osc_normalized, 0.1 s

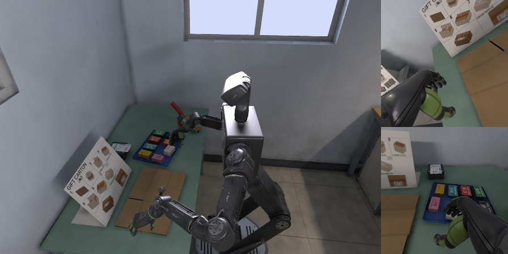R 376 -271 122, 16 49 -86, 86 -49 -12, 60, tips 15 9 124, 21 84 125, 4 84 125, -12 85 122, -27 87 109. L 469 328 100, 0 0 -100, -100 -2 0, 60, tips 15 -10 125, 21 -84 125, 4 -84 125, -13 -85 121, -27 -86 109. Base. Camera 201 1051 1177, 5 -82 -57, -100 -5 -1

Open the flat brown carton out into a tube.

[0.067, 0.114, -0.040, -0.094, 0.015, 0.055, -0.26, 0.000, 0.000, 0.000, 0.000, 0.000, 0.000, 0.000, 0.000, 0.000, 0.000, 0.000, 0.000, 0.000, 0.000, 0.000, 0.022, -0.085, -0.019, 0.000, 0.001, -0.017, -0.25, 0.000, 0.000, 0.000, 0.000, 0.000, 0.000, 0.000, 0.000, 0.000, 0.000, 0.000, 0.000, 0.000, 0.000, 0.000, 0.000, 0.000, 0.000]
